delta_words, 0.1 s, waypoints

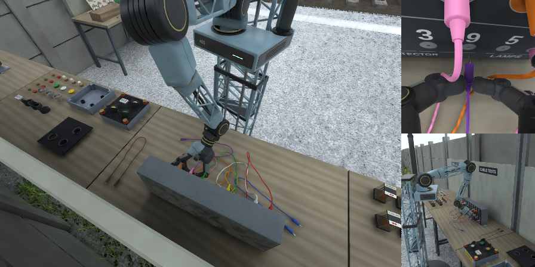R -72 791 382, -45 76 -46, -84 -18 52, 6, tips 0 -15 159, 30 93 177, 0 15 160, -30 93 177. Camera 855, -2 78 62, 100 3 0

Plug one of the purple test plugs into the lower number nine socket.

R left 1 up 2 near 7 tipaway 0 close 6t500509494i500500500m500486493r500500500
